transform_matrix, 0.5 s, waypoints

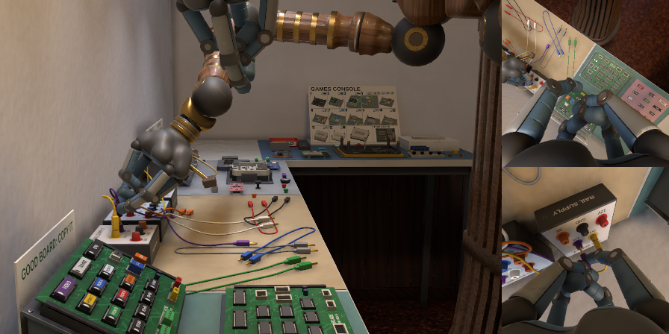R 764 52 101, 63 21 -74, 65 37 66, 0, tips 0 20 149, 13 3 175, 0 -24 108, -13 -1 176. L 540 366 363, -22 -30 -93, -96 26 14, 0, tips 0 -20 149, 20 0 179, 0 24 108, -20 0 179. Base. Camera 581 1174 383, -6 -98 -18, -100 6 0
right matrix: -0.420 0.649 0.634 0.764 0.902 0.375 0.214 0.052 -0.099 0.662 -0.743 0.101; gripper: 0.000; thumb: 0.000 0.020 0.149; index: 0.013 0.003 0.175; middle: 0.000 -0.024 0.108; ring: -0.013 -0.001 0.176
left matrix: -0.194 -0.956 -0.221 0.540 -0.919 0.256 -0.301 0.366 0.344 0.145 -0.928 0.363; gripper: 0.000; thumb: 0.000 -0.020 0.149; index: 0.020 0.000 0.179; middle: 0.000 0.024 0.108; ring: -0.020 0.000 0.179
base: 0.000 0.000 0.000

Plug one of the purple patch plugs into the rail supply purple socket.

right matrix: -0.420 0.650 0.633 0.764 0.902 0.375 0.214 0.052 -0.099 0.661 -0.744 0.097; thumb: 0.000 0.026 0.142; index: 0.000 0.001 0.167; middle: 0.000 -0.026 0.114; ring: 0.001 0.001 0.167
left matrix: -0.194 -0.956 -0.221 0.540 -0.919 0.256 -0.301 0.366 0.344 0.144 -0.928 0.363; thumb: 0.000 -0.026 0.143; middle: 0.000 0.026 0.114
